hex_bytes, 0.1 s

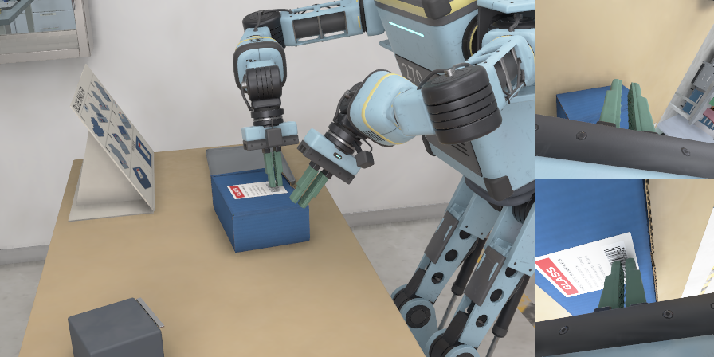R -14 595 1513, 7 97 -24, 97 -1 25, 4. L 33 556 1319, -61 78 -16, -75 -63 -20, 10. Base. Camera 1487, -2 36 93, 100 5 0

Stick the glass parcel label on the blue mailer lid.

7F37F674180A801800DF58368567A585B8088069E3800800800
